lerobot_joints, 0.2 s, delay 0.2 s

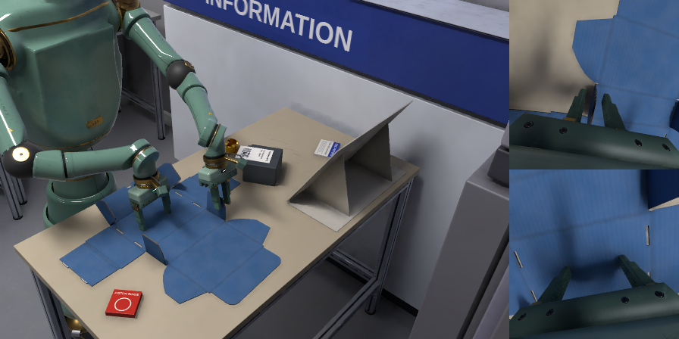R joints 55 20 -73 83 76 -99 91, 490 -91 16, 13 0 -99, -3 -100 0, 88. L joints 68 -1 -65 38 72 -80 55, 633 43 58, 24 -9 -97, -7 -99 8, 30. Torso joints 352. Base. Camera 1316 -808 961, -46 67 -58, 81 58 3
{"right_j1.pos": 55.4, "right_j2.pos": 19.9, "right_j3.pos": -72.9, "right_j4.pos": 82.8, "right_j5.pos": 76.3, "right_j6.pos": -99.2, "right_j7.pos": 90.9, "right_grip.pos": 80, "left_j1.pos": 68.1, "left_j2.pos": -1.5, "left_j3.pos": -64.8, "left_j4.pos": 37.7, "left_j5.pos": 72.2, "left_j6.pos": -80.2, "left_j7.pos": 55.5, "left_grip.pos": 27, "t1.pos": 351.5, "forward.pos": 0.0, "left.pos": 0.0, "turn_left.pos": 0.0}

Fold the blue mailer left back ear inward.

{"right_j1.pos": 54.8, "right_j2.pos": 19.7, "right_j3.pos": -73.1, "right_j4.pos": 82.0, "right_j5.pos": 75.8, "right_j6.pos": -98.2, "right_j7.pos": 89.9, "right_grip.pos": 80, "left_j1.pos": 68.2, "left_j2.pos": -1.6, "left_j3.pos": -64.7, "left_j4.pos": 37.4, "left_j5.pos": 72.2, "left_j6.pos": -80.3, "left_j7.pos": 55.3, "left_grip.pos": 21, "t1.pos": 351.0, "forward.pos": 0.0, "left.pos": 0.0, "turn_left.pos": 0.0}
